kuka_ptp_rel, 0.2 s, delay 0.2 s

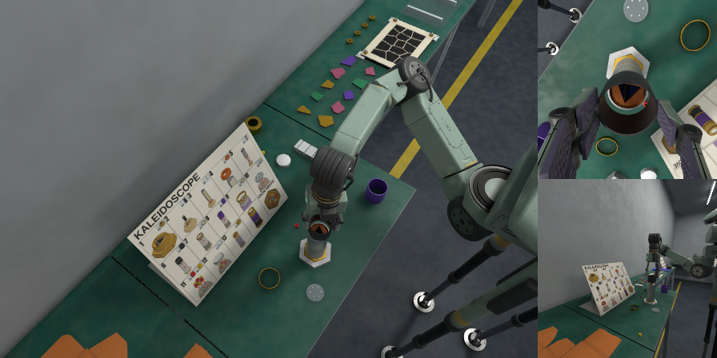R joints 27 112 -68 118 -60 98 145, 520 234 202, 0 0 -100, 75 66 0, 58. Torso joints 617. Base. Camera 346 628 1088, 34 -40 -85, -79 -61 -3

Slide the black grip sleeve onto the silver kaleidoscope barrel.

PTP_REL {A1 0.19, A2 -0.32, A3 -0.48, A4 0.49, A5 -0.46, A6 -0.43, A7 -0.01}
GRIP(51.7)
